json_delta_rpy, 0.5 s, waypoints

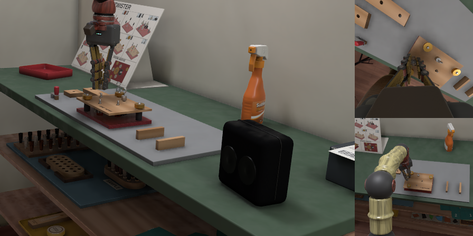R 580 141 103, -1 -1 -100, 70 -72 0, 13. Base. Camera 68 -1362 435, 44 86 -26, 89 -44 7

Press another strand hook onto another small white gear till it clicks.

{"arm": {"position": {"x": -1.3, "y": -1.7, "z": -11.9}, "rotation": {"roll": -0.1, "pitch": 0.1, "yaw": 1.8}, "grip": 0.00}, "base": {"forward": 0.2, "left": 0.0, "turn_left": 0.0}}
